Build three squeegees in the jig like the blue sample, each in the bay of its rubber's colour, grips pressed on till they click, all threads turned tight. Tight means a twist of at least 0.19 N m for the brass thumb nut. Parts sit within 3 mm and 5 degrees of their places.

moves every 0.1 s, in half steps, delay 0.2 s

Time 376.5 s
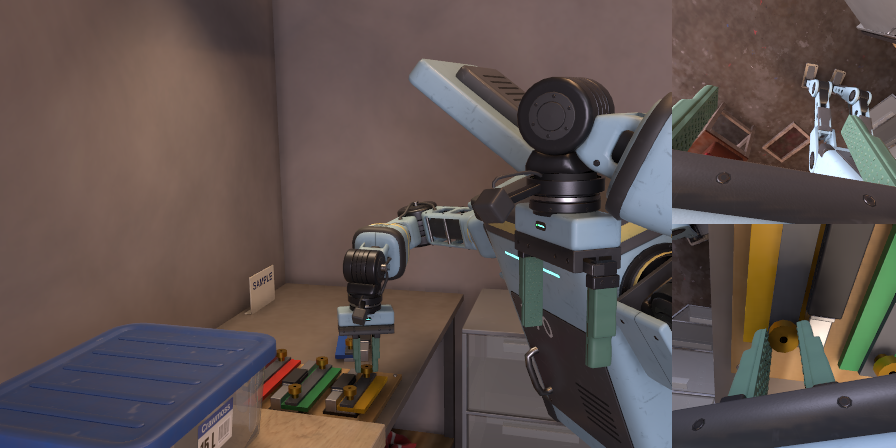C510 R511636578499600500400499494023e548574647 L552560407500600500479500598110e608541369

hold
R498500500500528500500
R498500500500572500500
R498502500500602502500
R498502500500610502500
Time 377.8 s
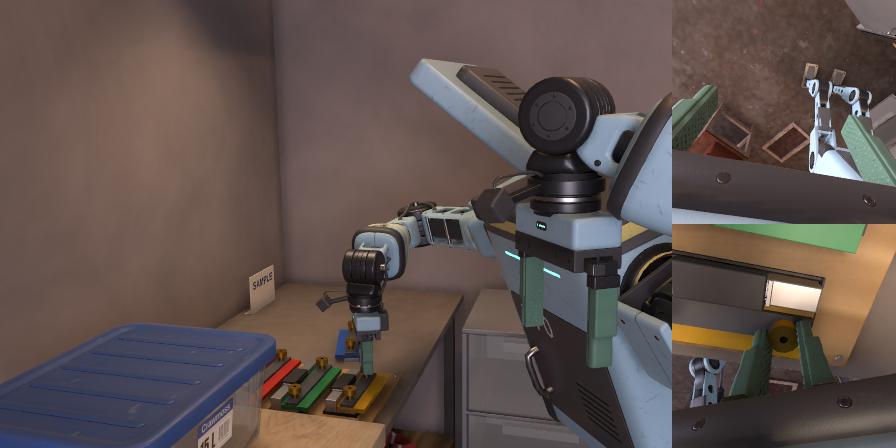C510 R511637578500600500513500599023e547574647 L552560407500600500479500598110e608541369

R498502502502612502500
R498502502502610502500
R498502504500584502500
R498502504500540500500
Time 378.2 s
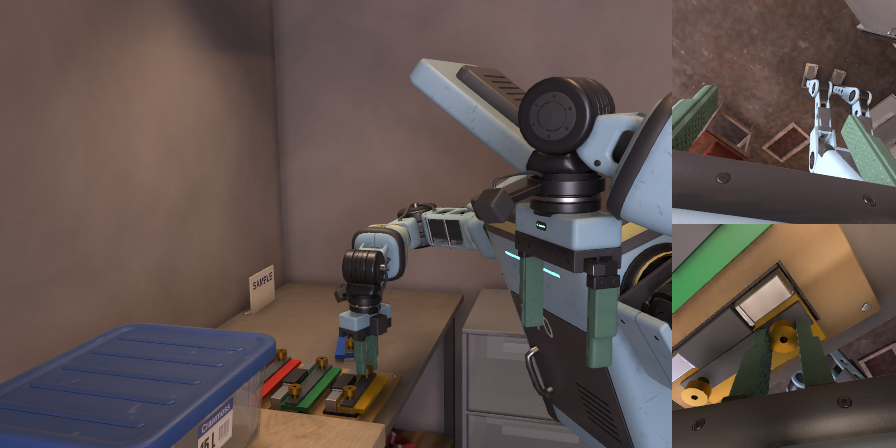C510 R511637578500600500581500558023e547575647 L552560407500600500479500598110e608541369

hold
hold
R498502502502504500511
hold
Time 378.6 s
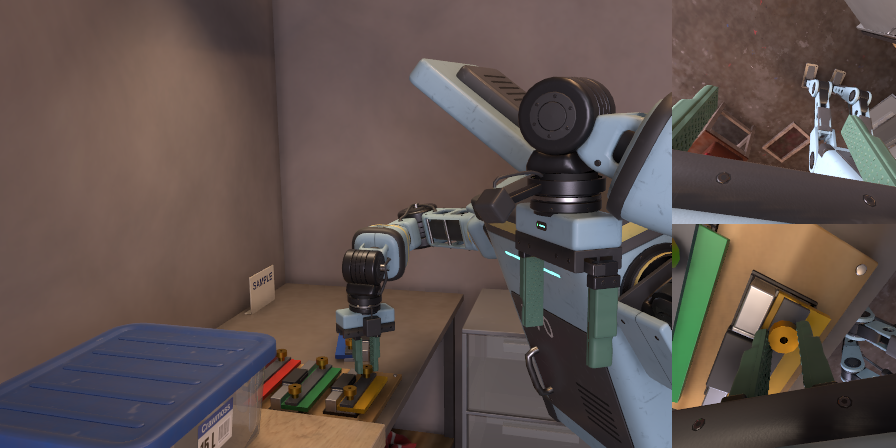C510 R511637578500600500594500535023e548575647 L552560407500600500479500598110e608541369

hold
hold
hold
hold
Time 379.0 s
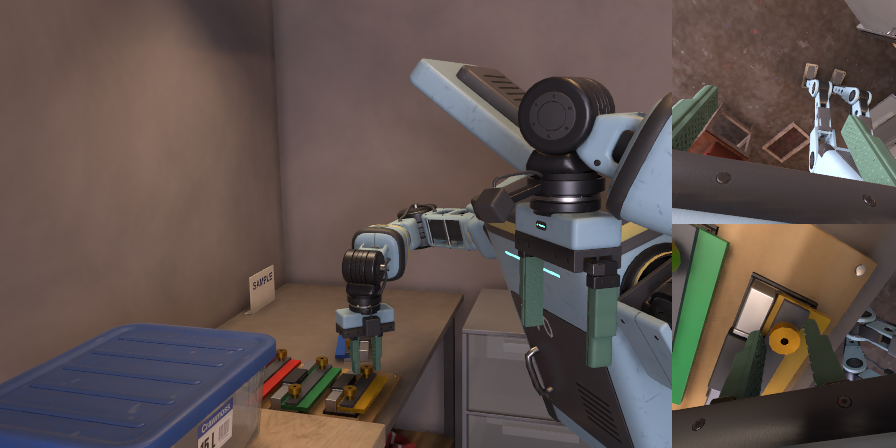C510 R511637578500600501594500534034e547575647 L552560407500600500479500598110e608541369

R500476500
R500450500e500482502
R500430498498500500500e500478500
R498426498498500500540e498480500
R488426499500500500540e490486496
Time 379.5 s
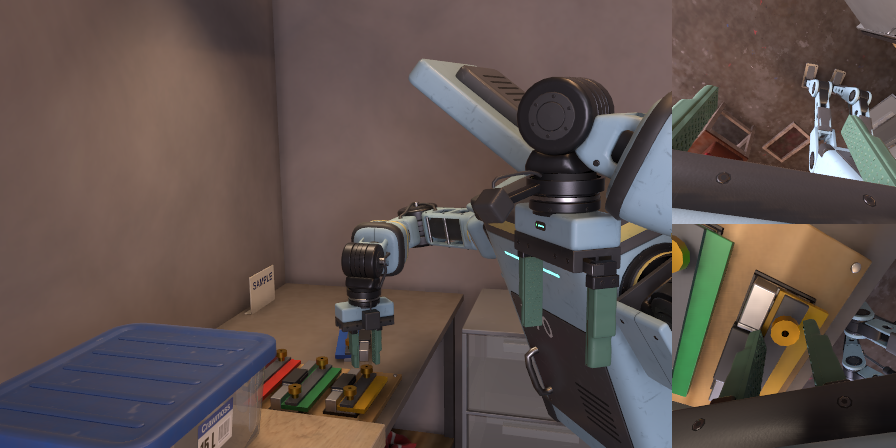C510 R511630578500600501594500534034e547572647 L552560407500600500479500598110e608541369

R474428501500500500540e480488489
R462434502500500500540
R456442504500500498540
R460450504
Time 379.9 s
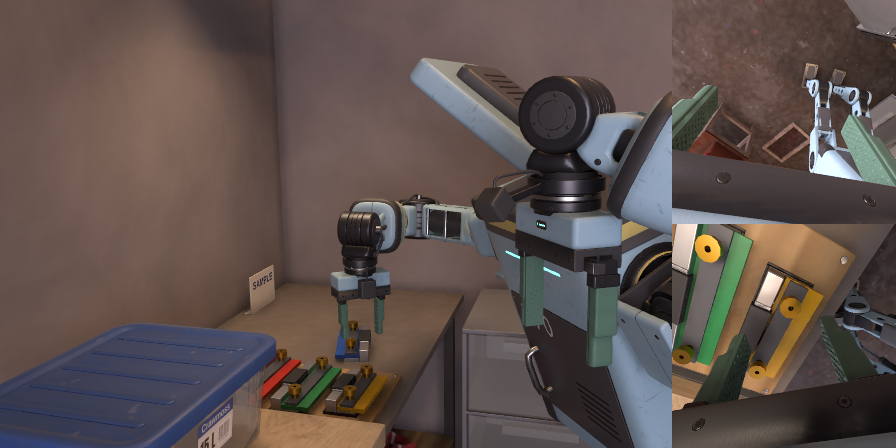C510 R507614579499600501594501534077e544569646 L552560407500600500479500598110e608541369

R468462503
R482480501
hold
hold
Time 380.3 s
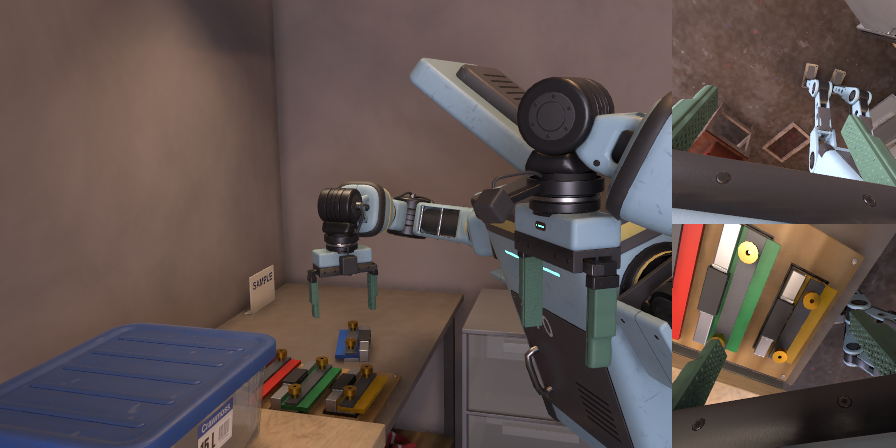C510 R499604579500600501594500534110e540569643 L552560407500600500479500598110e608541369

hold
R500500500
hold
hold
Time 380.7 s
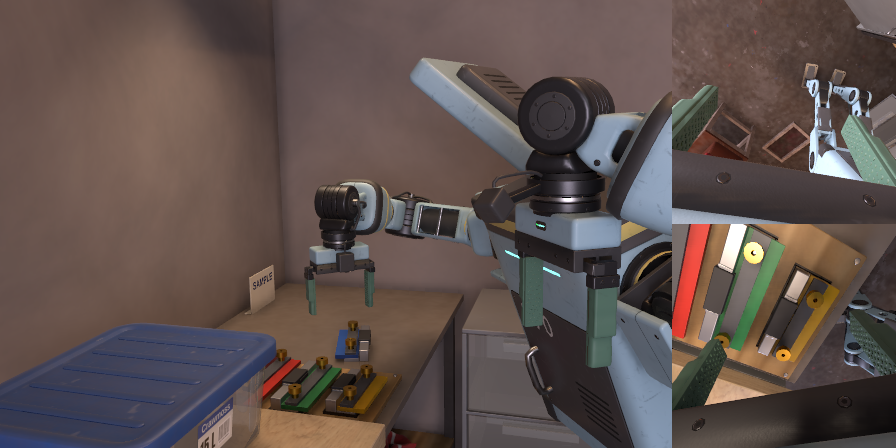C510 R499604579500600501594500534110e540569643 L552560407500600500479500598110e608541369

hold
hold
hold
hold
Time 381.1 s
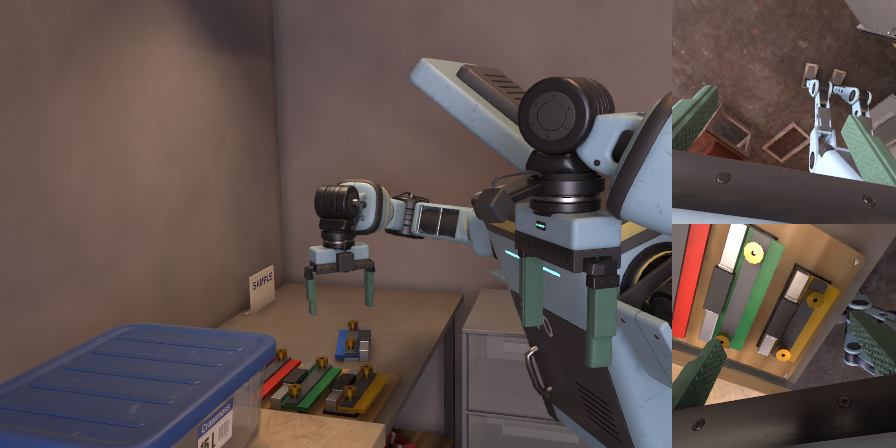C510 R499604579500600501594500534110e539569643 L552560407500600500479500598110e608541369

done
